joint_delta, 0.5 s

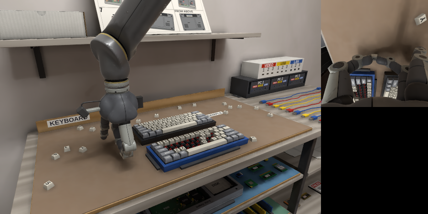R joints 8 35 16 102 -27 52 24, 609 41 40, 0 0 -100, 92 -39 0, 8, tips 0 -17 158, 30 112 167, 0 14 160, -30 112 167. Torso joints 686. Base. Camera 203 349 352, 61 -71 -35, -76 -65 -2

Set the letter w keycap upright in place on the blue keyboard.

R640453604566442509097492t500502499i500505497m500496498r500505497 B500500500
